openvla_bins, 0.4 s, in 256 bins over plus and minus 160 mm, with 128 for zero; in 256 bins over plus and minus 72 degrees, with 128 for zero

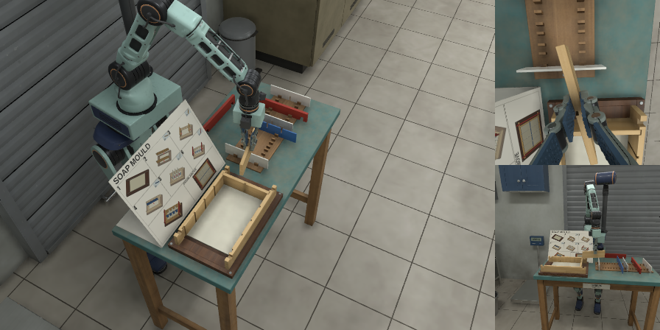R 6 -73 1711, 1 64 77, 96 20 -18, 11. Base. Camera 1395, -1 -65 -76

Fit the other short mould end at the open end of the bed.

101 181 83 128 167 172 0 128 128 128
